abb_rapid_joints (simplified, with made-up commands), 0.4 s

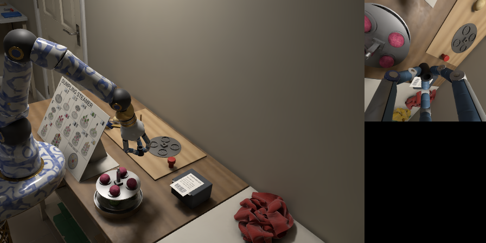R joints 74 11 36 118 11 37 -48, 422 -246 1060, 35 0 -94, 94 1 35, 20, tips 0 -18 146, 17 10 146, -14 8 146. Torso joints 577. Base. Camera -189 -1107 1861, 58 62 -53, 76 -64 9
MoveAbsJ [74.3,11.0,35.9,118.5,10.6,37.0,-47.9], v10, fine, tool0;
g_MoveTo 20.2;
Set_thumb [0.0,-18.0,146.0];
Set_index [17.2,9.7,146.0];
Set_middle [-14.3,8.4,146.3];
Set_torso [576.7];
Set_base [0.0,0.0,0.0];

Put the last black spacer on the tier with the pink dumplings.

MoveAbsJ [85.7,-0.7,31.7,124.5,23.2,46.5,-69.1], v300, fine, tool0;
g_MoveTo 5.2;
Set_thumb [0.0,-10.2,142.9];
Set_index [6.9,4.0,141.0];
Set_middle [-3.7,3.2,141.2];
Set_base [0.1,-0.2,0.0];
